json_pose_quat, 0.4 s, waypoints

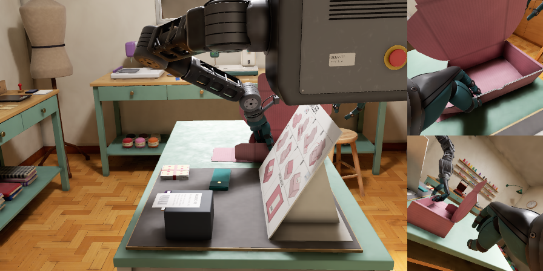R 616 -238 949, 16 52 -84, 24 80 55, 30, tips 15 25 124, 21 70 125, 4 69 126, -12 70 122. L 474 66 873, -23 -28 -93, -97 13 20, 0, tips 16 -36 124, 26 -47 125, 4 -50 124, -12 -51 121. Base. Camera -870 338 1362, 95 -3 -31, -4 -100 -3
{"right": {"position": [0.616, -0.238, 0.949], "rotation": [0.043, 0.138, 0.949, 0.281], "gripper": 0.030, "thumb": [0.015, 0.025, 0.124], "index": [0.021, 0.070, 0.125], "middle": [0.004, 0.069, 0.126], "ring": [-0.012, 0.070, 0.122]}, "left": {"position": [0.474, 0.066, 0.873], "rotation": [0.184, 0.658, -0.730, 0.026], "gripper": 0.000, "thumb": [0.016, -0.036, 0.124], "index": [0.026, -0.047, 0.125], "middle": [0.004, -0.050, 0.124], "ring": [-0.012, -0.051, 0.121]}, "base": [0.000, 0.000, 0.000]}

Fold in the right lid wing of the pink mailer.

{"right": {"position": [0.616, -0.239, 0.949], "middle": [0.004, 0.070, 0.126]}, "left": {"position": [0.471, 0.066, 0.862], "rotation": [0.183, 0.657, -0.731, 0.023], "thumb": [0.018, -0.063, 0.112], "index": [0.019, -0.034, 0.118], "middle": [0.004, -0.045, 0.122], "ring": [-0.012, -0.049, 0.120]}}
